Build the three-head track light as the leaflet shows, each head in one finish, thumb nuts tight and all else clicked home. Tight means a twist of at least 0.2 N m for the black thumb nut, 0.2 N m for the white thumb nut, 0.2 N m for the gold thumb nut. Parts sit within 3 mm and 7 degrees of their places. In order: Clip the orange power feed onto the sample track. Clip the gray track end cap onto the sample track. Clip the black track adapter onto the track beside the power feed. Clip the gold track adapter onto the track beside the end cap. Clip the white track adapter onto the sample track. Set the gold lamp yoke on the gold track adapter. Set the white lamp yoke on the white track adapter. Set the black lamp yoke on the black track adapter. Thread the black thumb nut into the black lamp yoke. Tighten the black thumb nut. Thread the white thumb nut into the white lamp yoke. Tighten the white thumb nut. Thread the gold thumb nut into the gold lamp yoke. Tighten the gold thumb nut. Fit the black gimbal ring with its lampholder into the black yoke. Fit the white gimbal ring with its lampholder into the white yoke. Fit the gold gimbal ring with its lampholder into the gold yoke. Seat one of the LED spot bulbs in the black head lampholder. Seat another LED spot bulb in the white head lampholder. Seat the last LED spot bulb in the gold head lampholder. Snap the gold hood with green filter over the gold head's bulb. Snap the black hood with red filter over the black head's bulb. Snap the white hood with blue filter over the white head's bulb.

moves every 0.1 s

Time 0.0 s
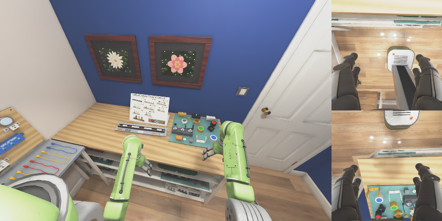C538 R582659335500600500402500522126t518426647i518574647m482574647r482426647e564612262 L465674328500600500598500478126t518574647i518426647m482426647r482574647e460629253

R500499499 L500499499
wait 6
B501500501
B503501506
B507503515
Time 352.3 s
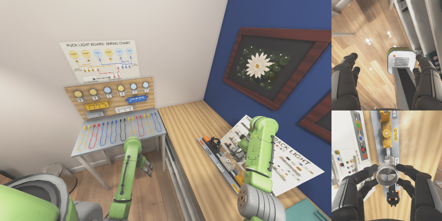C538 R612652336500600499404500471037t519474646i518528646m482528646r482474646e579613271 L466678328500600500597500478126t518574647i518426647m482426647r482574647e460641255

R480514520501493501500i501454475m501454476r501545477
R489517511501496500500i501454475m501454476r501545477
R495516504i501454475m501454476r501545477
R498510500i501454475m501454476r501545477
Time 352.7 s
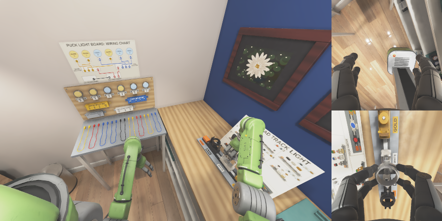C538 R608659341500600500406500466037t519474646i518528646m482528646r482474646e577617274 L465678328500600500597500478126t518574647i518426647m482426647r482574647e460641255

Ri501454475m501454476r501545477e499482496
Ri501454475m501454476r501545477
Ri501454475m501454476r501545477
Ri501454475m501454476r501545477
Ri501454475m501454476r502545477
R501500498i502454475m502454476r502545477
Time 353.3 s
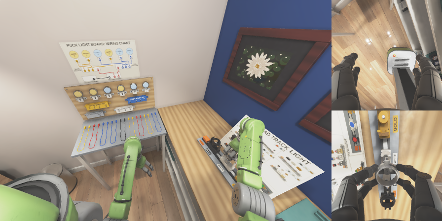C538 R608659341500600500406500467037t519474646i518528646m482528646r482474646e577618274 L466678328500600500597500478126t518574647i518426647m482426647r482574647e460641255

Ri502454475m502454476r502545477
Ri502454475m502454476r502545477e499478497
Ri502454475m502454476r502545477
Ri502454475m502454476r502545477
Ri502454475m502454476r502545477
R500500499i502454475m502454475r502545477
R501502499i502454475m502454475r502545477
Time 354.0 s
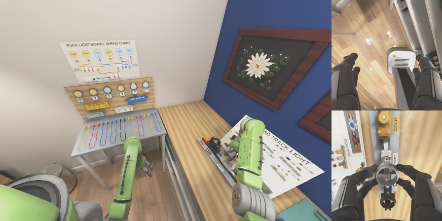C538 R609660341500600500406500467037t519474646i518528646m482528646r482474646e577618274 L466678328500600500597500478126t518574647i518426647m482426647r482574647e460641255

R501504499i502454475m502454475r502545477
R500505499i502454475m502454476r502545477
R500505499500499500500i502454475m502454476r502545477
R500506499i502454475m502454476r502545477
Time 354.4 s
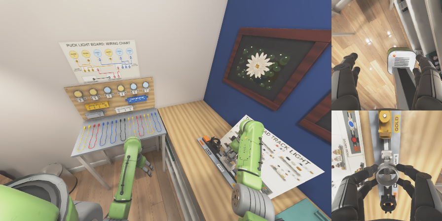C538 R609662341500600500406500466037t519474646i518528646m482528646r482474646e577620274 L465678328500600500597500478126t518574647i518426647m482426647r482574647e460641255

R500505499500500500500i502454474m502454475r502545476
R499502499i502454474m502454475r502545476
Ri502454475m502454475r502545477
Ri502454475m502454476r502545477
Ri502454475m502454476r502545477
R500502499i502454475m502454476r502545477
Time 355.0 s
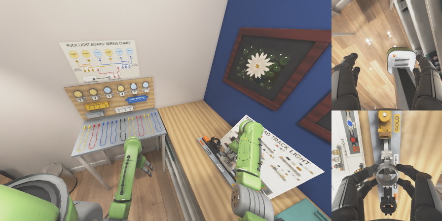C538 R609663341500600500406500466037t519474646i518528646m482528646r482473646e577621273 L466678328500600500597500478126t518574647i518426647m482426647r482574647e460641255

R500507499i502454475m502454475r502545476
R500510499i502454475m502454475r502545476
R499511499i502454475m502454476r502545477
R499512499i502454475m502454476r502544477
